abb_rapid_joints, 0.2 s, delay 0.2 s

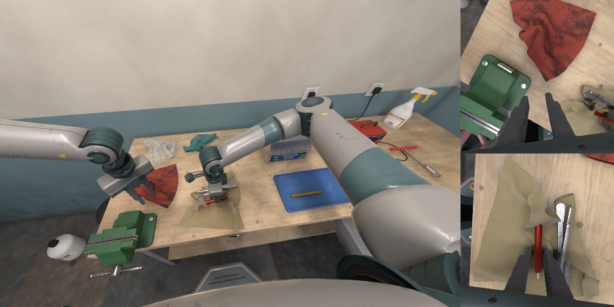R joints 82 15 -109 115 74 -75 14, 446 4 944, 0 0 -100, 100 1 0, 24. L joints 110 51 -124 137 -95 68 -56, 425 251 1061, 0 0 -100, 65 -76 0, 32. Torso joints 854. Base. Head -8 48. Camera 134 -9 1577, 66 -9 -75, -14 -99 0
T_ROB_R: MoveAbsJ [82.4,14.6,-108.9,115.0,73.8,-74.7,13.6], vmax, fine, tool0;
T_ROB_R: g_MoveTo 23.6;
T_ROB_L: MoveAbsJ [109.5,50.6,-124.3,136.6,-95.4,68.4,-56.4], vmax, fine, tool0;
T_ROB_L: g_MoveTo 31.8;
Set_torso [853.7];
Set_base [0.0,0.0,0.0];
Set_head [-8.0,48.1];

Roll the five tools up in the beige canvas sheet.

T_ROB_R: MoveAbsJ [82.7,19.0,-109.7,118.0,72.9,-74.3,12.3], vmax, fine, tool0;
T_ROB_L: MoveAbsJ [109.5,50.7,-124.3,136.6,-95.4,68.4,-56.4], vmax, fine, tool0;
Set_base [-0.1,0.0,0.0];
